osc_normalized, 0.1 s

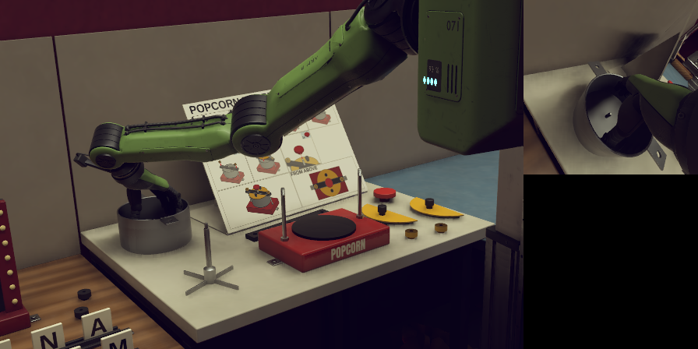R 403 -620 41, 0 0 -100, -79 -61 0, 96, tips 12 -5 123, 21 119 115, 4 114 118, -11 118 114. Base. Camera 653 713 528, -34 -90 -28, -93 37 -5

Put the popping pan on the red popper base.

[0.000, 0.000, 0.000, 0.000, 0.000, 0.000, -1.00, -0.001, 0.014, 0.006, 0.002, -0.008, 0.004, 0.000, 0.000, 0.000, 0.000, 0.000, 0.000, 0.000, 0.000, 0.000]
